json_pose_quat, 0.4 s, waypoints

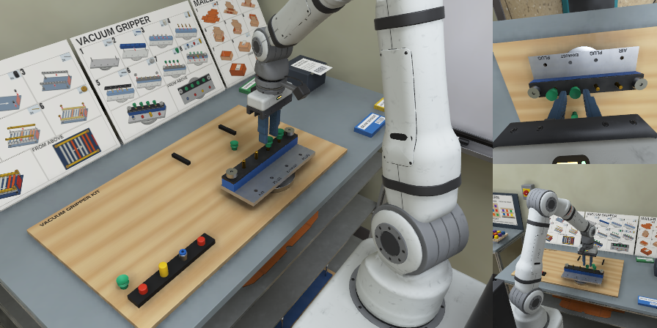R 470 -162 114, 0 0 -100, 0 100 0, 30. Base. Camera -35 549 680, 50 -62 -60, -78 -63 1
{"arm": {"position": [0.470, -0.162, 0.114], "rotation": [0.001, -0.002, -1.000, 0.000], "gripper": 0.030}, "base": [0.000, 0.000, 0.000]}

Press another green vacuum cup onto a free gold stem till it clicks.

{"arm": {"position": [0.528, -0.168, 0.108], "gripper": 0.038}}
